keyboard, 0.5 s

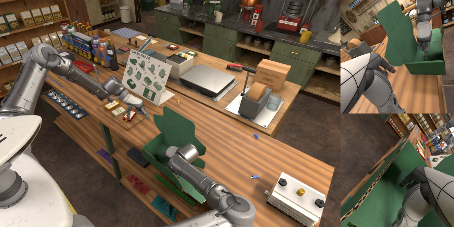R 22 923 665, 15 97 19, -74 -1 67, 75, tips 9 -12 132, 15 113 134, 6 47 80, -11 43 72. L -179 789 871, 7 99 -12, -99 8 10, 74, tips 9 10 133, 17 -112 134, 7 -47 80, -11 -44 72. Base. Camera 935, 0 65 76, 100 0 0

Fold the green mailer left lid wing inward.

R> d1 x15 thumb 0 1 0 index 2 -7 2 L> d52 r4 s1 k3 e7 j4
